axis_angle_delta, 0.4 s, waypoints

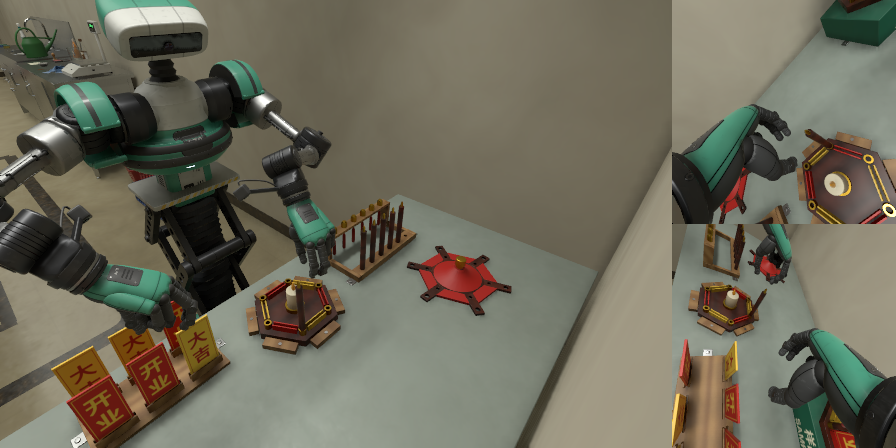R 541 -323 239, -1 1 -100, 56 83 1, 52, tips 15 13 124, 24 80 125, 6 81 125, -10 40 66, -22 39 59. L 575 -29 199, -1 3 -100, -98 20 1, 34, tips 15 -22 124, 24 -71 125, 7 -72 125, -10 -40 65, -22 -39 59. Base. Camera 1018 -415 689, -57 61 -55, 73 68 -1

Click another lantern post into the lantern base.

right position: 0.0 0.1 0.0; rotation: -0.94 -0.27 0.19 0.1; gripper: 5.2; thumb: 0.0 -0.1 0.0; middle: 0.0 0.0 0.0; ring: 0.0 0.0 -0.1; little: 0.0 0.0 0.0
left position: -1.5 15.6 0.5; rotation: -0.12 -0.05 0.99 4.4; gripper: 3.4; thumb: 0.0 0.0 0.0; index: 0.0 0.0 0.0; middle: 0.0 -0.1 0.0; ring: 0.0 0.0 0.1; little: 0.1 0.0 0.0
base: 0.0 0.0 0.0
